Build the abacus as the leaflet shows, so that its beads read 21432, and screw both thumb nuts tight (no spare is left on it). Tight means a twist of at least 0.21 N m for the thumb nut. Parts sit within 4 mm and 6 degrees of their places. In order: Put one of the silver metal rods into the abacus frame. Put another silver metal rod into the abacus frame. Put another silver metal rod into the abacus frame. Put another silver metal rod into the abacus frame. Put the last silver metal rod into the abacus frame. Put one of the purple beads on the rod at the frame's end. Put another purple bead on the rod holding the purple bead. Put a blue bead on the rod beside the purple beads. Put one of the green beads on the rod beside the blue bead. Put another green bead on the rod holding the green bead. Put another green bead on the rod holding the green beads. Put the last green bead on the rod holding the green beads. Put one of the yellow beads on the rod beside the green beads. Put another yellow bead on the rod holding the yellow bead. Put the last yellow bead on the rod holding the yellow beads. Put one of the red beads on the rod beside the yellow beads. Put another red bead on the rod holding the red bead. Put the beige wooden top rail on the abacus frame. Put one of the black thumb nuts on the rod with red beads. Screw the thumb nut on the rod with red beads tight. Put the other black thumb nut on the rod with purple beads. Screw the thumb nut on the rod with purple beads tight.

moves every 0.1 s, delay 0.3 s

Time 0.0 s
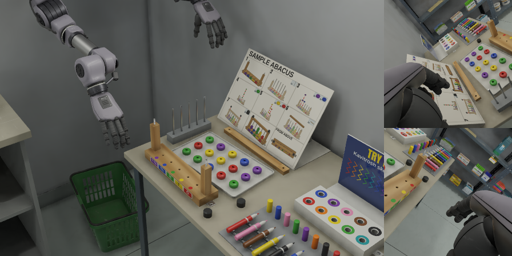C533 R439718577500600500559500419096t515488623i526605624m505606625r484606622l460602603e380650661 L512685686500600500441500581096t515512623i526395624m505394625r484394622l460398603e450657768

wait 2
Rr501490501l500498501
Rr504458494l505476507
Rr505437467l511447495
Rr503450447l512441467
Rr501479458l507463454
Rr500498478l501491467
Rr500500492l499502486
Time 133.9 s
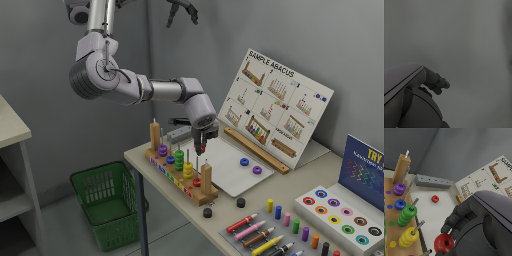C533 R505721562500600500516500599026t515526624i522567625m505567625r488543556l472540551e444629505 L489692743500600500406500465096t515512623i526395624m505394625r484394622l460398603e393663705

R500512499
R500516500
R500518501
R500513501
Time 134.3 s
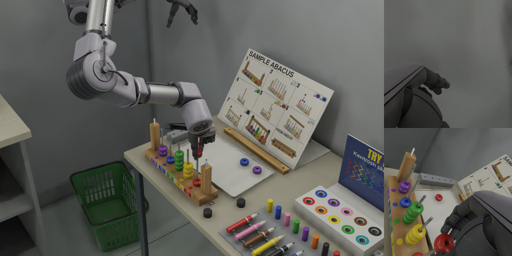C533 R503724560500600500515500599026t515526624i522567625m505567625r488543556l472540551e442630507 L489692743500600500406500465096t515512623i526395624m505394625r484394622l460398603e393663705

hold
hold
hold
R500509500t501508498m500495498
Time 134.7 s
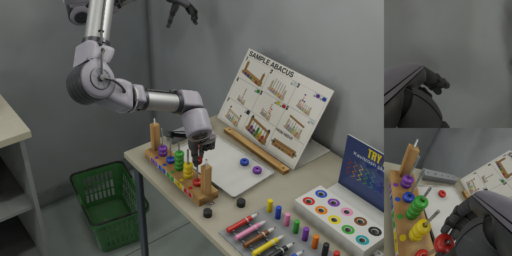C533 R503731560500600500515500599026t515526624i522567625m505567625r488543556l472540551e440637512 L489692743500600500406500465096t515512623i526395624m505394625r484394622l460398603e393663705

R500519500t500503500i500499500m500498500
R500524501t500499500i500501500m500501500
R500522500
R500516499i500501500m500501500
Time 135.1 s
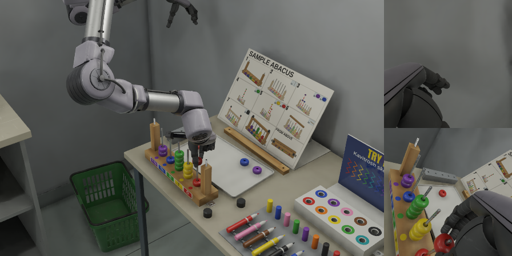C533 R503732560500600500516500599026t515526624i522567625m505567625r488543556l472540551e439638513 L489692743500600500406500465096t515512623i526395624m505394625r484394622l460398603e393663705

R500507500t500499500i500501500m500501500
R500492500t500497500i500503500m500503500
R501477500t500493500i501507500m500507500r500499503l500499502
R500462499t500495500r500498506l501498505
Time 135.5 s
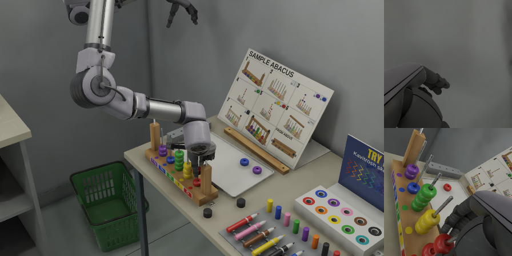C533 R503741560500600500516500599029t515524624i522568625m505568626r488543556l472540551e439645520 L489692743500600500406500465096t515512623i526395624m505394625r484394622l460398603e393663705

R502456501500501500500r500497506l501498506
R509467510501505500500r500499506l500499505
R518484521501509499500r500500504l500500504
R525504530502512499500r500500503
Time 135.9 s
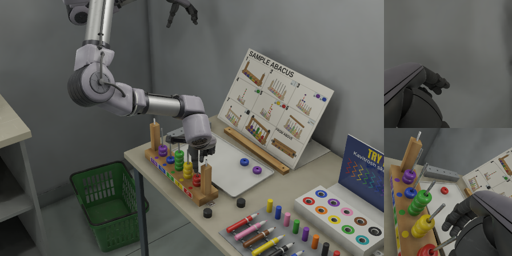C533 R503732560500600500516500599041t515519624i523575625m505574626r488541559l473539553e439639514 L489692743500600500406500465096t515512623i526395624m505394625r484394622l460398603e393663705

R530515534502514499500r500500502
R533520536501515499500
R534521537501516499500
R533521536501516499500
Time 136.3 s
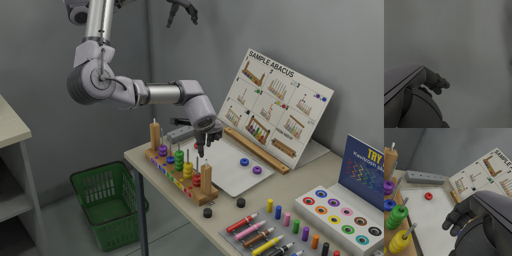C533 R510724567501600501526499596042t515518624i523576625m505575626r489540565l473538559e439640514 L489692743500600500406500465096t515512623i526395624m505394625r484394622l460398603e393663705

R533521536501516498500
R533520536501516498500
R533521536501516498500
R532520535501515498500
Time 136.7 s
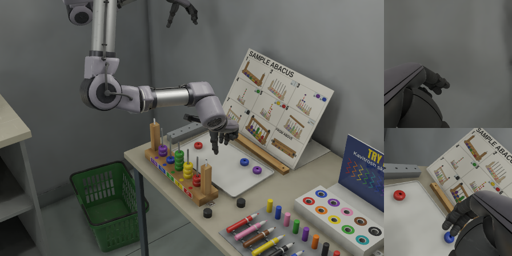C533 R524733582502600503547497588043t515518624i523576625m505575626r489540566l473538559e440658539 L489692743500600500406500465096t515512623i526395624m505394625r484394622l460398603e394663705

R532521536501515498500
R532520535501515498500
R531520533501515499500
R525516526500512499500
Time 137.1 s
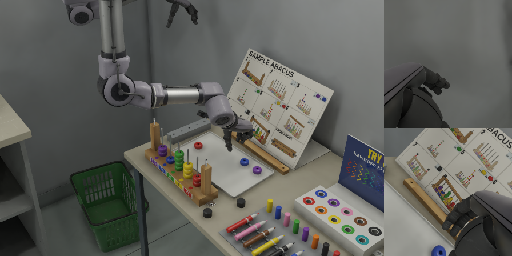C533 R538742597504600505565494575043t515518624i523576625m505575626r489540566l473538559e447666561 L489692743500600500406500465096t515512623i526395624m505394625r484394622l460398603e394663705

R518512519500509499500
R509506509
R503503502499502499500
hold
